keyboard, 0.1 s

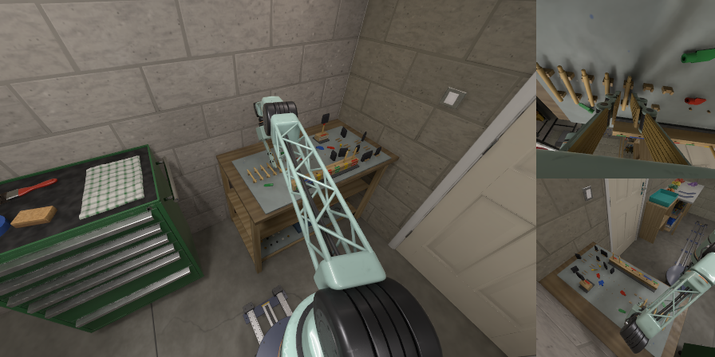R 56 811 967, 27 82 -50, 87 1 48, 26. Base. Camera 860, 0 70 72, 100 0 0

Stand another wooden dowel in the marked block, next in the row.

> f2
